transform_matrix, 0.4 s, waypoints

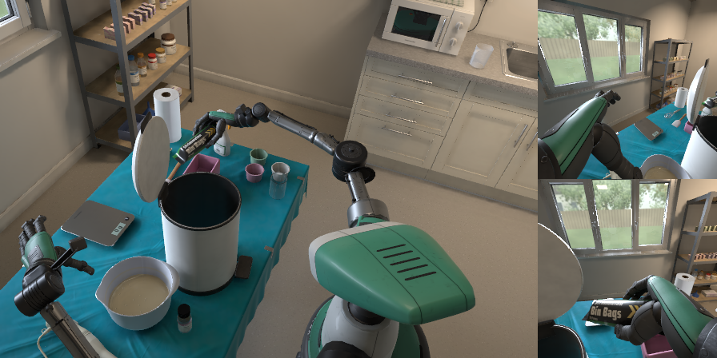R 633 -522 413, 41 55 -72, 90 -38 22, 43, tips 15 15 124, 21 72 125, 4 74 125, -12 69 121, -27 86 109. L 678 65 506, 3 -67 -74, -92 28 -29, 96, tips 15 36 106, 21 -130 107, 4 -131 108, -13 -131 105, -31 -125 83. Camera 113 543 1336, 18 -71 -68, -94 -33 9
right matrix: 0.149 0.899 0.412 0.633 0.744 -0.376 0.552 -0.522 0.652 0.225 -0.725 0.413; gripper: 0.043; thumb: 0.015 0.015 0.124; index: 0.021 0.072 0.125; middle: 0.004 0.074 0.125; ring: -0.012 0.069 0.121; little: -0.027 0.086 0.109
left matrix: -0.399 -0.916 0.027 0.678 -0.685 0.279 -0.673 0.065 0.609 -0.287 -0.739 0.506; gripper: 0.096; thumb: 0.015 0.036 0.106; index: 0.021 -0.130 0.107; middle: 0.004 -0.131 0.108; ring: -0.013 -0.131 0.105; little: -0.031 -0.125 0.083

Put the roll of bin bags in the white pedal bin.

right matrix: 0.163 0.979 0.119 0.563 0.846 -0.201 0.494 -0.453 0.507 0.020 -0.862 0.429; gripper: 0.028; thumb: 0.016 0.038 0.120; index: 0.020 0.061 0.123; middle: 0.004 0.067 0.123; ring: -0.012 0.066 0.121
left matrix: -0.400 -0.916 0.028 0.677 -0.685 0.279 -0.673 0.065 0.609 -0.288 -0.739 0.507; index: 0.020 -0.130 0.106; ring: -0.013 -0.132 0.104; little: -0.030 -0.125 0.083
